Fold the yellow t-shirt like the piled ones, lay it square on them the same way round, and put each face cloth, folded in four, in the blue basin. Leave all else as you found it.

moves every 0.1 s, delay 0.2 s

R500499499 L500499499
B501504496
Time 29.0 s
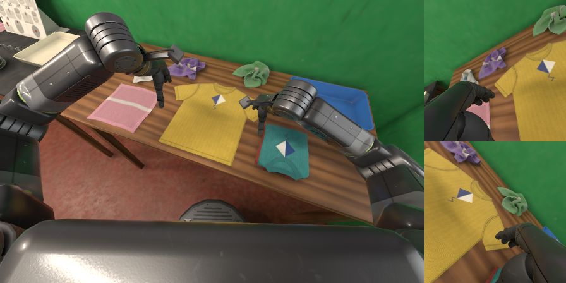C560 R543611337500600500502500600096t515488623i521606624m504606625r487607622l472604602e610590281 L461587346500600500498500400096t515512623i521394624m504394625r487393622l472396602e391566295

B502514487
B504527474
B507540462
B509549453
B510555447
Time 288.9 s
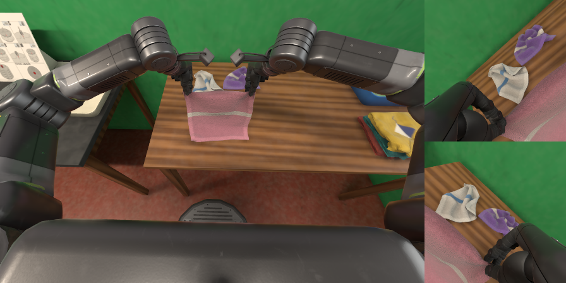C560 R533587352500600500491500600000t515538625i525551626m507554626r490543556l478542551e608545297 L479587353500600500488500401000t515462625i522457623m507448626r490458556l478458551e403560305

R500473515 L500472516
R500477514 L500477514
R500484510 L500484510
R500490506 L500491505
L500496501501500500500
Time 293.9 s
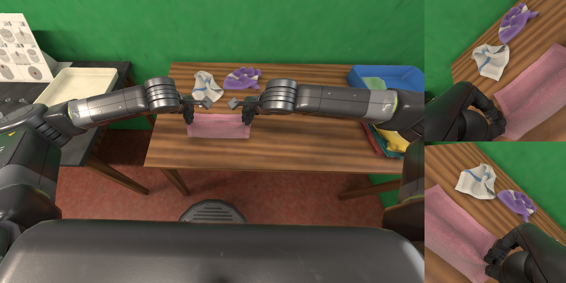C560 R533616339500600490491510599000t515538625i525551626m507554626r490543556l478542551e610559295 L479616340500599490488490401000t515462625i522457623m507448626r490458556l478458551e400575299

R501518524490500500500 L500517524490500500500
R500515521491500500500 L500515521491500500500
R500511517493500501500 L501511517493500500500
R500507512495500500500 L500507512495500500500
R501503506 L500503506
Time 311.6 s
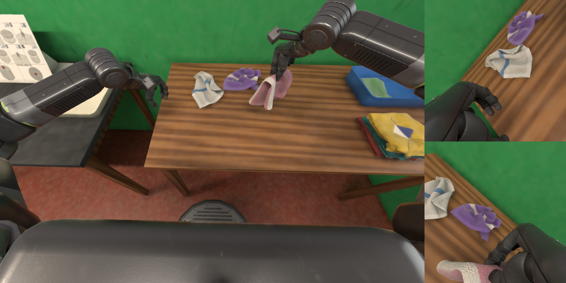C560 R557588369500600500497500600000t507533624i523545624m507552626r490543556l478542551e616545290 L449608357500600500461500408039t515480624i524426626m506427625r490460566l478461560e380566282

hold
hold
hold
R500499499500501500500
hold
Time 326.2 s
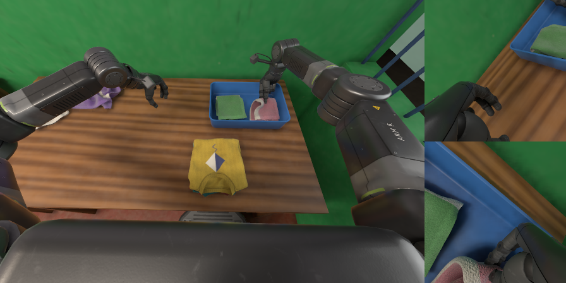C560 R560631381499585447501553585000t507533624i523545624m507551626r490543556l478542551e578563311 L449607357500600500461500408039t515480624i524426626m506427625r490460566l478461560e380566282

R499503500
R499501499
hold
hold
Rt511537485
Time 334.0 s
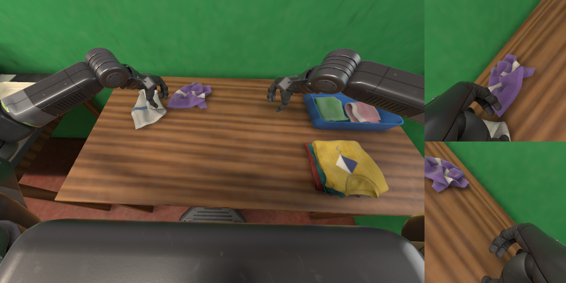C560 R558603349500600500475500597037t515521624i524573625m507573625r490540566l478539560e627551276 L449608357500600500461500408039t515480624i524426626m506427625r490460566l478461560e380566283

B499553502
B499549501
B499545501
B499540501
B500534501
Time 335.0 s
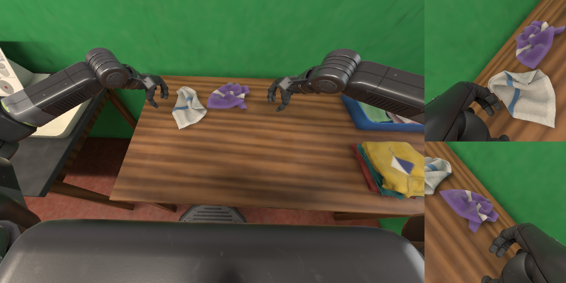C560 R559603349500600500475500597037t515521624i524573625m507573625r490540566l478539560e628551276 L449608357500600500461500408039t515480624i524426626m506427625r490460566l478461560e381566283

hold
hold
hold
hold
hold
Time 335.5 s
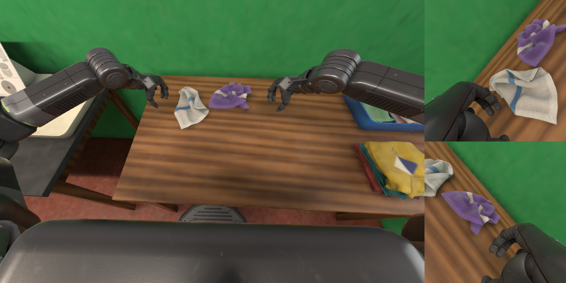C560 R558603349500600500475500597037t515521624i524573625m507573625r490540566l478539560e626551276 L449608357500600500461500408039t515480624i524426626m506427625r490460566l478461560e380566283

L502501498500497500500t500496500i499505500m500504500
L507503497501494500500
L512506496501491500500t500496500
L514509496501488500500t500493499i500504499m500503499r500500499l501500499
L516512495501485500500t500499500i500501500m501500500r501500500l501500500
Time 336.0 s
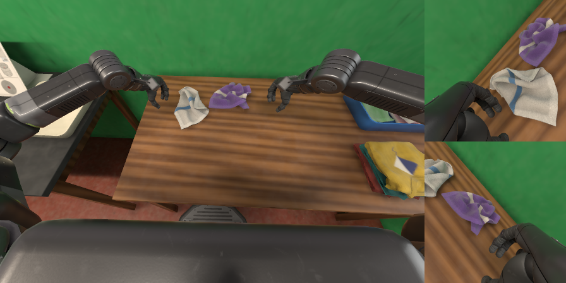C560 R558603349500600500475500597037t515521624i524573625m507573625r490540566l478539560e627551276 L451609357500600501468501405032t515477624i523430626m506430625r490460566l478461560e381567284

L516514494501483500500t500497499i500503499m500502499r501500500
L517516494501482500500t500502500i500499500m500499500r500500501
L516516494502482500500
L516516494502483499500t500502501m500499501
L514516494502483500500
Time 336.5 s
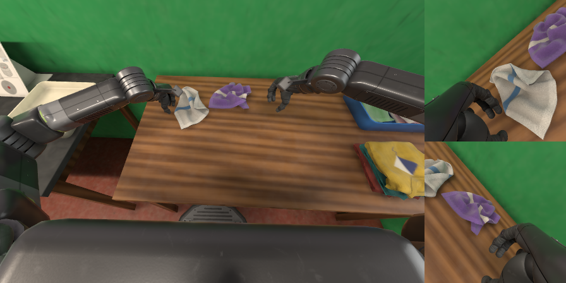C560 R558603349500600500475500597037t515521624i524573625m507573625r490540566l478539560e627551276 L459617355500600503496503400028t515475624i523432625m506431625r490460566l479461560e388574290

L513518494502483500500
L513518494502482500500e523515512
L512518494502484500500
L510516495501486501500
L507514496501489501500
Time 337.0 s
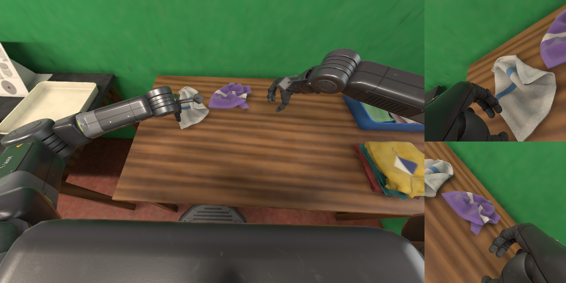C560 R558603349500600500475500597037t515521624i524573625m507573625r490540566l478539560e627551276 L466626352499600506525506403030t515476624i523431625m506431625r490460566l479461560e398582295

L505510497501491500500
L502505498
hold
hold
hold
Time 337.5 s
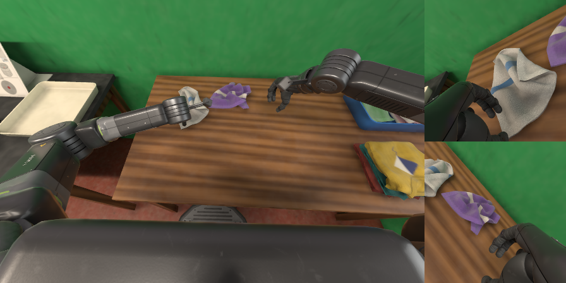C560 R558603349500600500475500597037t515521624i524573625m507573625r490540566l478539560e627551276 L468630351498600507537507407030t515476624i523431625m506431625r490460566l479461560e404587296

L500502500
L501505501
L501510501
L501513502500500500500
L500515501
L500515500
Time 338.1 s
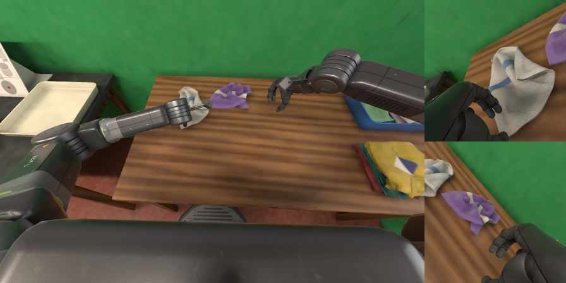C560 R558603349500600500475500597037t515521624i524573625m507573625r490540566l478539560e626551276 L468634352498600506537507407030t515476624i523431625m506431625r490460566l479461560e405588296

L499512499
L499509499
hold
hold
hold
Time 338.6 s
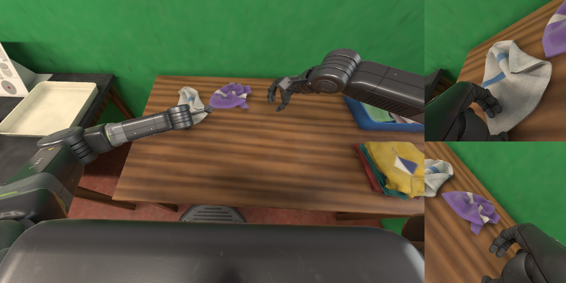C560 R558603349500600500475500597037t515521624i524573625m507573625r490540566l478539560e626551276 L468640353498600507537507407029t515476624i523431625m506431625r490460566l479461560e405591295

Lt500497500i500502500m500503500
Lt500495500i500504500m500505500
Lm500505500
Lt500495500i500504500m500505500
Lt500495500i500504500m500505500
Li500504500m500505500
Lt500495500i500504500m500505500
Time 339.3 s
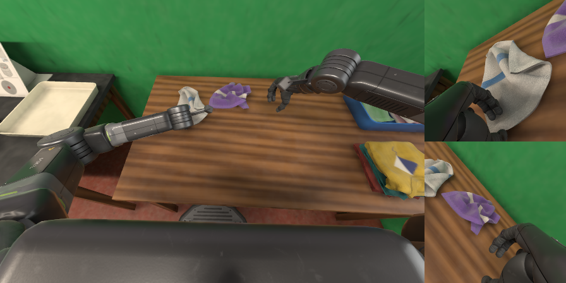C560 R558603349500600500475500597037t515521624i524573625m507573625r490540566l478539560e626551276 L468640353498600507537507407020t515471625i523435625m506437625r490460566l479461560e405591295

Lt500495500i500505500m500505500
Lt500495500i500505500m500505500
Lt500495500i500505500m500505500
Lt500495500i500505500m500505500
Lt500495500i500505500m500506500
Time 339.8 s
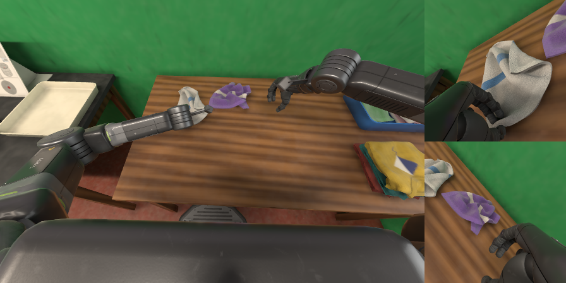C560 R558603349500600500475500597037t515521624i524573625m507573625r490540566l478539560e626551276 L468640353498600507537507407006t515464625i524442625m506444626r490460566l479461560e405590295

Lt500493500i500506500m500506500
Lt500491499i500507499m500502499
Lt500495498i500507498
Lt500487496i498506498m500507497r500500499
Lt502474489i496512495m499514493r500500497l500500498
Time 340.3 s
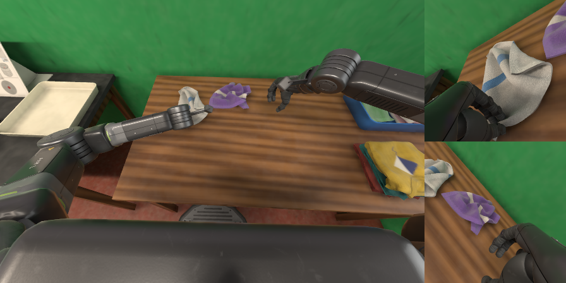C560 R558603349500600500475500597037t515521624i524573625m507573625r490540566l478539560e626551276 L468639353498600507537508407001t515462626i525447626m506446627r490460566l479461560e405590295

Lt504462482i494517492m498519490l500500497
Lt505459479i495519491m497519489r500500497l501500497
Li494518491r500500497l501499497
Lr500500497
Lr500500497l500500498
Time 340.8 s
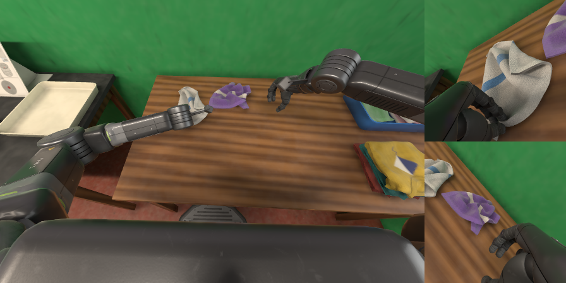C560 R558603349500600500475500597037t515521624i524573625m507573625r490540566l478539560e626551276 L468639353498600507537507407000t515461626i524449626m507448626r490460563l479461557e405590295

Lr500500497l500500498
Ll500500498
L499498499r500499497l500499498
L499493500499501500500l500499498
L499484502498502499500e497489505
L499475504497503499500r499499499l500499499
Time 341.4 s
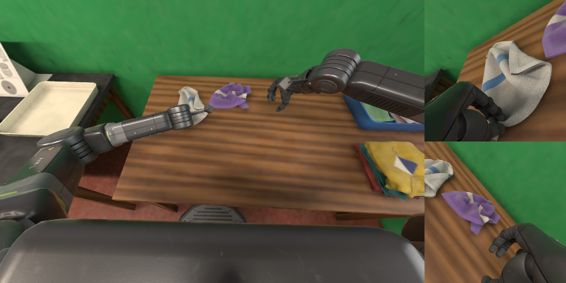C560 R558603349500600500475500597037t515521624i524573625m507573625r490540566l478539560e626551276 L468639353498600506537507407000t515461626i524448626m507449626r490459558l479460552e405590295

L499469505497503499500
L500465506496504499500r500499499l500499499
L500462507497504499500r500498499
L500462508498505499500
L500462510499505499500
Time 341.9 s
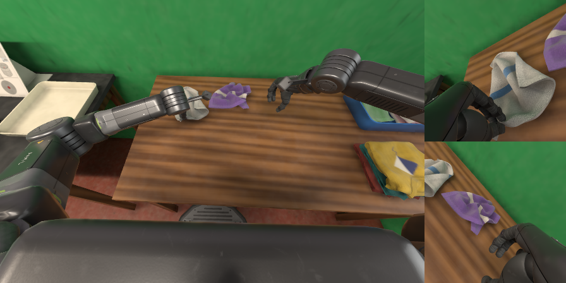C560 R558603349500600500475500597037t515521624i524573625m507573625r490540566l478539560e626551276 L469624355499600501531501405000t515461626i524448626m507449626r490458556l478458551e404583299

L500463511500505500500e500479509
L500464512500505500500
L500465513500505500500
L501464514500505500500
L501464514500505500500
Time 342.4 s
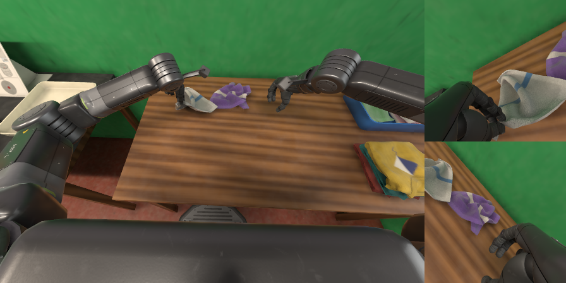C560 R558603349500600500475500597037t515521624i524573625m507573625r490540566l478539560e627551276 L469607361500600500523500403000t515461626i524448626m507449626r490457556l478458551e404573303

L500464514500505500500
L500464514500505500500
L500464513501505500500
L501464512501505499500e505479507
L501464511500505499500
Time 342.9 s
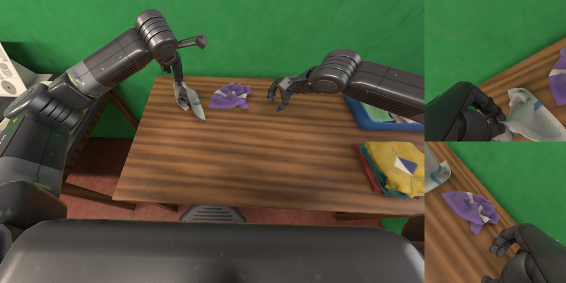C560 R558603349500600500475500597037t515521624i524573625m507573625r490540566l478539560e627551276 L469591368500600500515500401000t515461626i524448626m507449626r490457556l478458551e406566306

L500463511500505500500
L500463510500505500500
L501463509501505500500
L501463508501505500500
L502463508500505500500
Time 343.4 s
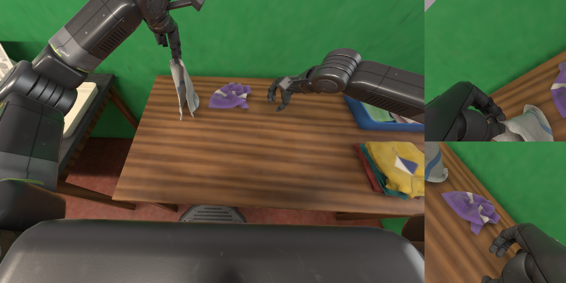C560 R558603349500600500475500597037t515521624i524573625m507573625r490540566l478539560e627551276 L470571374500600500506500400000t515461626i524448626m507449626r490457556l478458551e410554309

L501464508500505500500
L501466507500505500500
L500472505501504500500
L500478503501503500500
L500486501
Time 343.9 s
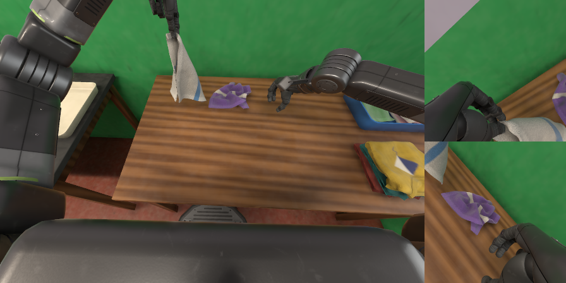C560 R558603349500600500475500597037t515521624i524573625m507573625r490540566l478539560e626551276 L471555379500600500498500400000t515461626i524448626m507449626r490457556l478458551e415545312

L500493500
hold
L499499499
hold
hold
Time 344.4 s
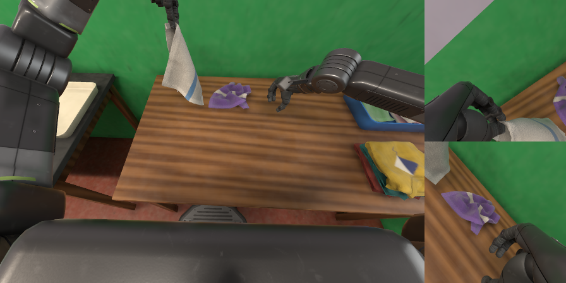C560 R558603349500600500475500597037t515521624i524573625m507573625r490540566l478539560e627551276 L471551379500600501497501400000t515461626i524448626m507449626r490457556l478458551e417543312

hold
L498499499
hold
hold
hold
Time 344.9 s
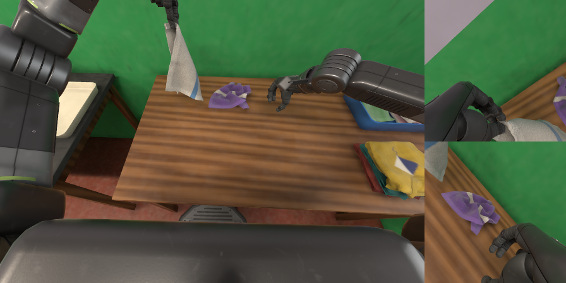C560 R558603349500600500475500597037t515521624i524573625m507573625r490540566l478539560e627551276 L471551379500600501497501400000t515461626i524448626m507449626r490457556l478458551e417543312

hold
hold
hold
hold
hold
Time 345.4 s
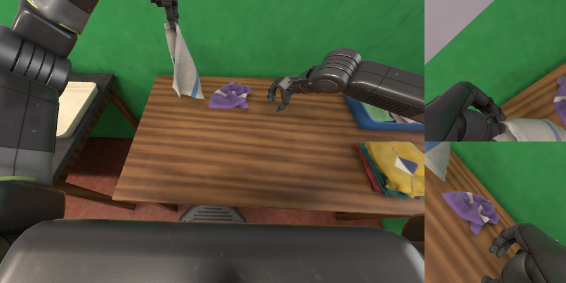C560 R558603349500600500475500597037t515521624i524573625m507573625r490540566l478539560e627551276 L471551379500600501497501400000t515461626i524448626m507449626r490457556l478458551e417543312

hold
hold
hold
hold
hold
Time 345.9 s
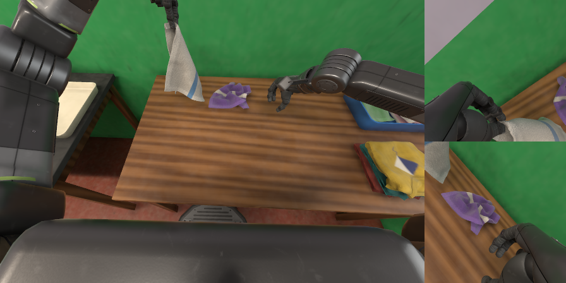C560 R558603349500600500475500597037t515521624i524573625m507573625r490540566l478539560e627551276 L471551379500600501497501400000t515461626i524448626m507449626r490457556l478458551e417543312

hold
hold
hold
hold
hold
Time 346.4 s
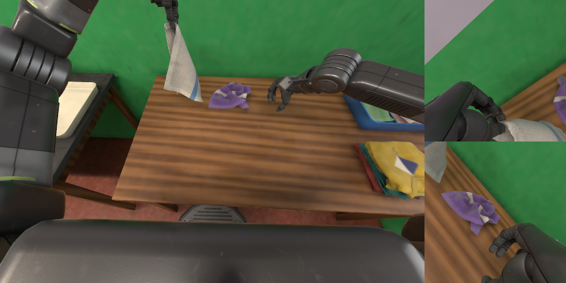C560 R558603349500600500475500597037t515521624i524573625m507573625r490540566l478539560e627551276 L471551379500600501497501400000t515461626i524448626m507449626r490457556l478458551e417543312

hold
hold
hold
hold
hold
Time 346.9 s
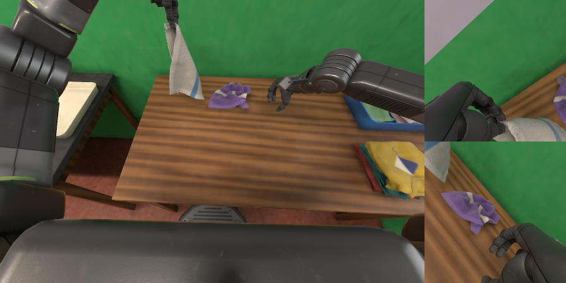C560 R558603349500600500475500597037t515521624i524573625m507573625r490540566l478539560e627551276 L471551379500600501497501400000t515461626i524448626m507449626r490457556l478458551e417543312

hold
hold
hold
hold
hold
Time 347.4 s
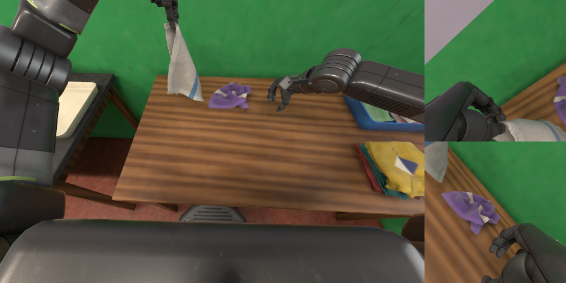C560 R558603349500600500475500597037t515521624i524573625m507573625r490540566l478539560e627551276 L471551379500600501497501400000t515461626i524448626m507449626r490457556l478458551e417543312

hold
hold
hold
hold
hold
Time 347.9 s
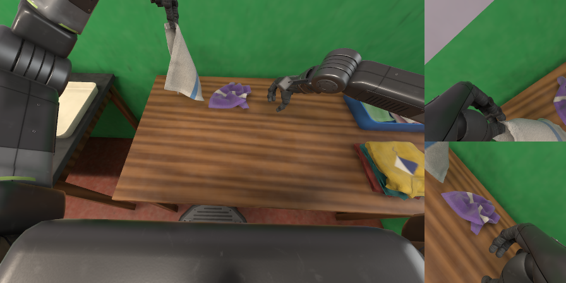C560 R558603349500600500475500597037t515521624i524573625m507573625r490540566l478539560e627551276 L471551379500600501497501400000t515461626i524448626m507449626r490457556l478458551e417543312

hold
hold
hold
hold
hold
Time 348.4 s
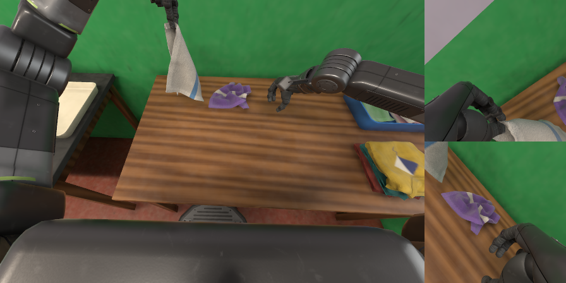C560 R558603349500600500475500597037t515521624i524573625m507573625r490540566l478539560e627551276 L471551379500600501497501400000t515461626i524448626m507449626r490457556l478458551e417543312

hold
hold
hold
hold
hold
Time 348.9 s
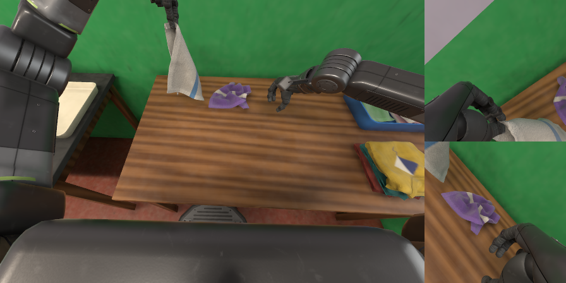C560 R558603349500600500475500597037t515521624i524573625m507573625r490540566l478539560e627551276 L471551379500600501497501400000t515461626i524448626m507449626r490457556l478458551e417543312

hold
hold
hold
hold
hold
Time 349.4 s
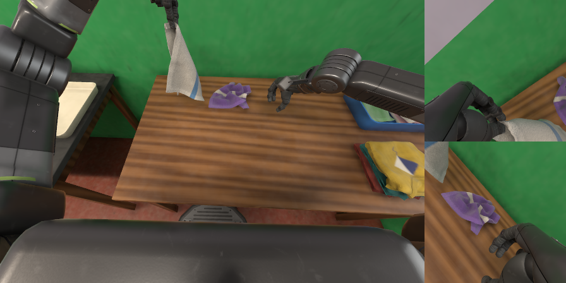C560 R558603349500600500475500597037t515521624i524573625m507573625r490540566l478539560e627551276 L471551379500600501497501400000t515461626i524448626m507449626r490457556l478458551e417543312

hold
hold
hold
hold
hold
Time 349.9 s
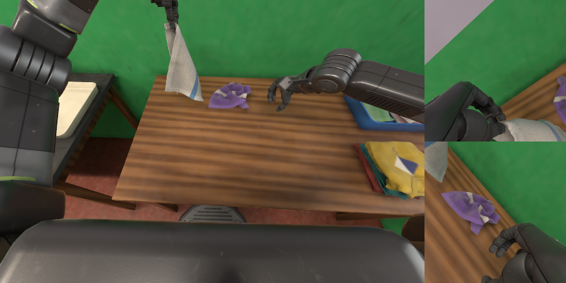C560 R558603349500600500475500597037t515521624i524573625m507573625r490540566l478539560e627551276 L471551379500600501497501400000t515461626i524448626m507449626r490457556l478458551e417543312

hold
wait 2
B492500499
B477500498
L499497495500500500500 B461500497
B452501496
